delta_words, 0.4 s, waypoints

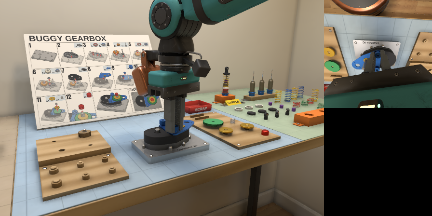R 27 179 523, 0 100 0, -72 0 -69, 16. Camera 1044, 0 26 97, 100 0 0

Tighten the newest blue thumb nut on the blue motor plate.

R right 1 near 1 cw 60 close 16
